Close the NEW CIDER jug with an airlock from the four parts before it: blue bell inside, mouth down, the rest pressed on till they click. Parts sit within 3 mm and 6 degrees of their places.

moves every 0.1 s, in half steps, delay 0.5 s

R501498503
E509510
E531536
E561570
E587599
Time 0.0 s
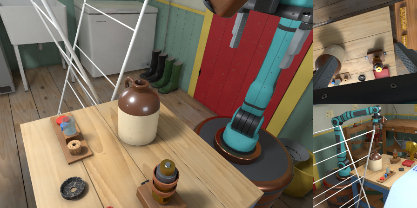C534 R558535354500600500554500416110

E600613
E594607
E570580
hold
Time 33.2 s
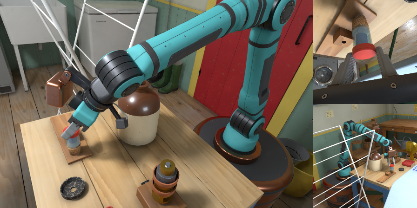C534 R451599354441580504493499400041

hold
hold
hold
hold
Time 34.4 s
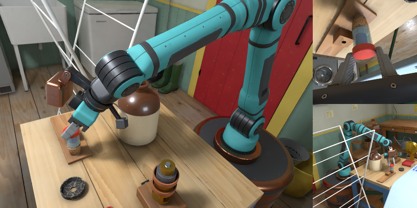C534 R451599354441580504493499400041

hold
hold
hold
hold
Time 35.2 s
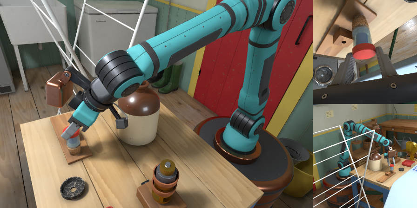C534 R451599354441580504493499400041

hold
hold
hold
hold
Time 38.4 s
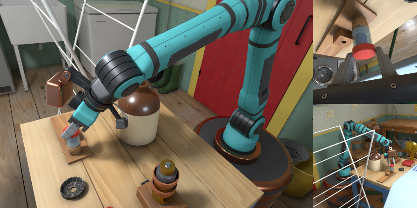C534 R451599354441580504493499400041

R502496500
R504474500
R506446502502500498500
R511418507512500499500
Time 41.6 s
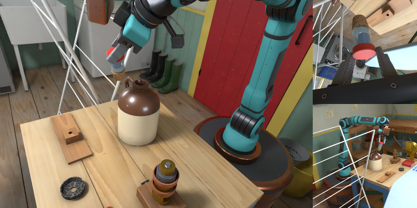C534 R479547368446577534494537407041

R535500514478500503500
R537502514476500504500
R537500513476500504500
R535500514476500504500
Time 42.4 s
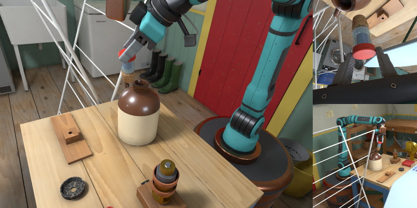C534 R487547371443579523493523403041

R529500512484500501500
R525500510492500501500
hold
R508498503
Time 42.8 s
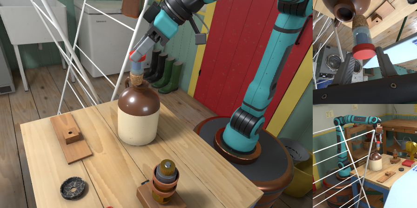C534 R493548373441580511493509401041

hold
hold
hold
R499498508
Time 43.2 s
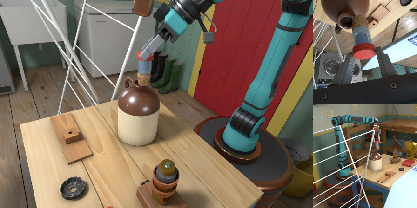C534 R498548375441580504493499400041

R495498516
R490500531498500500500
R487502541
R487506539
R490510529
R495514514
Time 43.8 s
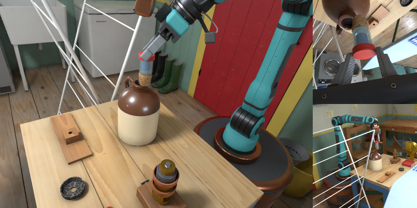C534 R498548375441580504493500400041

R500518506
R502518502
R502518502
R502514502
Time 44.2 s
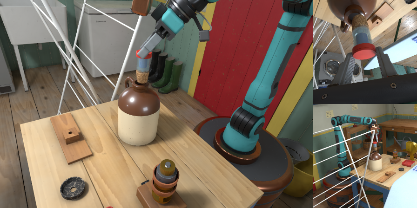C534 R496549381441581503493499400041

R502512502
hold
hold
R500502500
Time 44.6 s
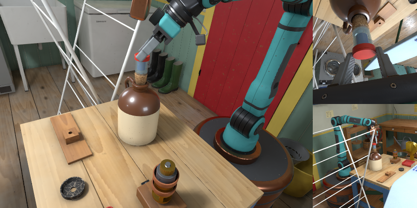C534 R495553383441580503493499400041

hold
hold
R500502500500500498514
hold
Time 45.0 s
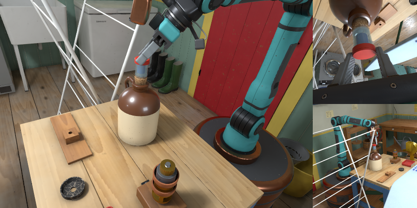C534 R495555383440580503493499400041

hold
hold
R504498502500500502500
R504510502500500504500
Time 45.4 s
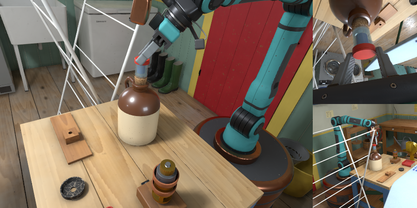C534 R495555383440580504493499400041

R504524502501498508500
R504538502501494514500
R506548502501492518500
R506548502501494518500
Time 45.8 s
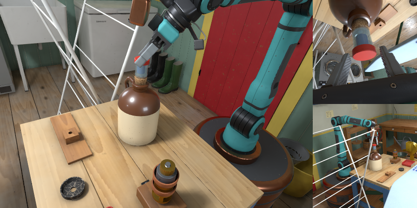C534 R495555383441581503493499400055

R506538500501496514500
R504522500
hold
hold
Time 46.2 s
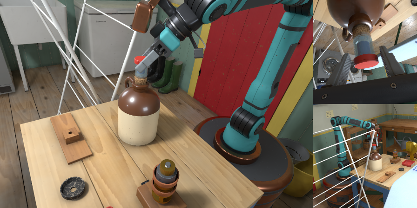C534 R495560383436577503495499400055

hold
R502498502500500500497
R502498502500500500496
hold
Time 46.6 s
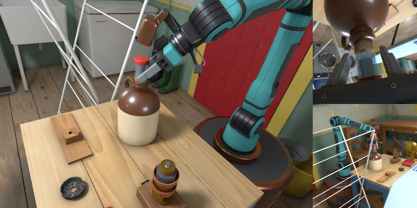C534 R496567383431572502497500400055

R502496500500500500497
hold
R502498502500500500497
R502498502
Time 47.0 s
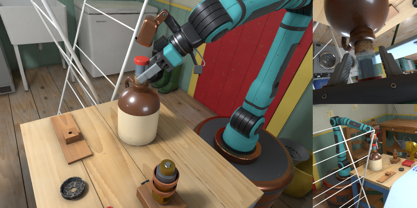C534 R496567383431572502497500400051

R502498502500500500497
hold
R500498502500500500497
hold
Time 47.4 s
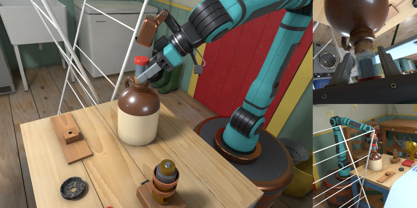C534 R496567383431572502497500400045

R502498502500500500497
hold
R502496500500500500497
hold
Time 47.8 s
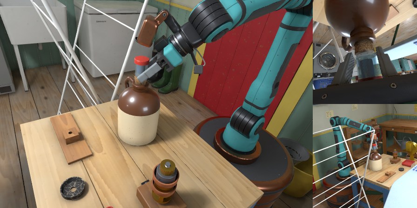C534 R496567383431572502497500400039

hold
R502498502500500500496
R502498502500500500509
hold
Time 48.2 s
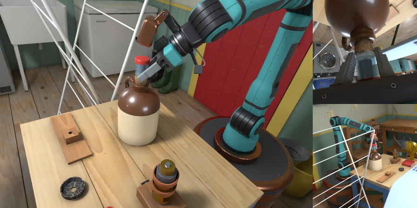C534 R496567383431572502497500400036

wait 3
R502498502500500502490
hold
R500504502
R498510502
R496516502
R496520500
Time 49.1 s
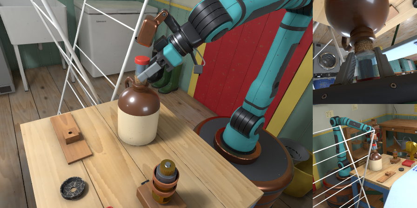C534 R496567383431572502497500400036

R496522500500500498500
R496520502
hold
hold
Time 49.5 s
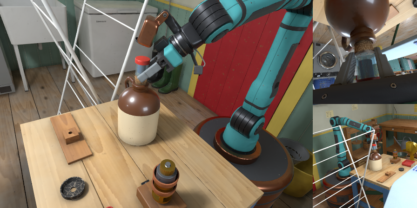C534 R496567383430572502497500400035

R498512502500500498500
R500506502500500500500
R502500502
R502494502
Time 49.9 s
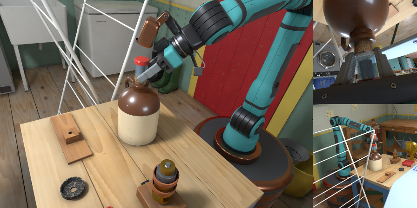C534 R496568383429571501498499400035

hold
hold
R502494502500500500525
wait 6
R502498500
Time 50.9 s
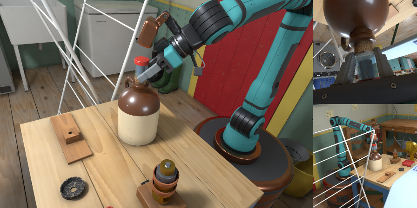C534 R496568383430571501497499400035

R504498502
R514496502
R530496501
R554492498
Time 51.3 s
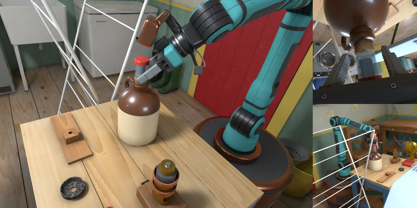C534 R496567383429571501497499400060

R574486498
R588476500
R588470500
R570472500
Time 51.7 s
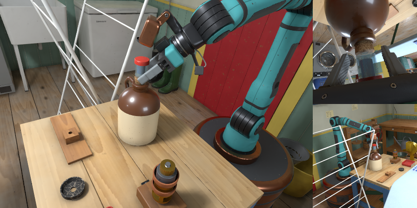C534 R497567383429571501497499400060

R548478501
R524488499
hold
hold
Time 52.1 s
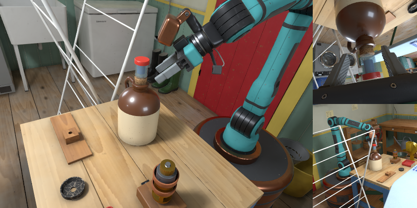C534 R510564382429571501497499400060

hold
hold
hold
hold
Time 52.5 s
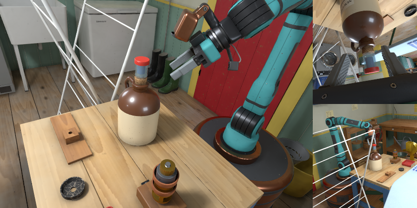C534 R518561382429571501497499400060

hold
hold
hold
hold
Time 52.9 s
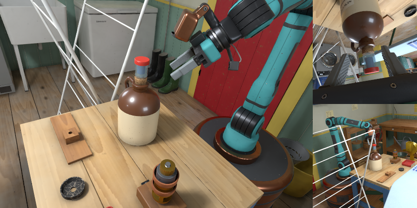C534 R518561382429571501497499400060

hold
hold
hold
hold
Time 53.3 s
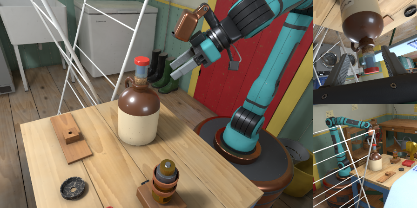C534 R518561382429571501497499400060

done
